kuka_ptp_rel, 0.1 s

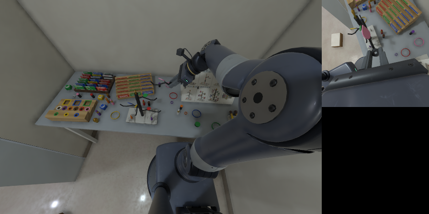R joints 7 7 101 39 73 -96, 411 91 340, 13 58 -80, 98 -22 0, 21. Torso joints 510. Base. Camera 10 153 742, 54 -1 -84, -1 -100 0

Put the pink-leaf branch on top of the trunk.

PTP_REL {A1 -4.23, A2 -0.48, A3 -0.28, A4 -0.19, A5 -1.95, A6 3.89}
GRIP(15.5)
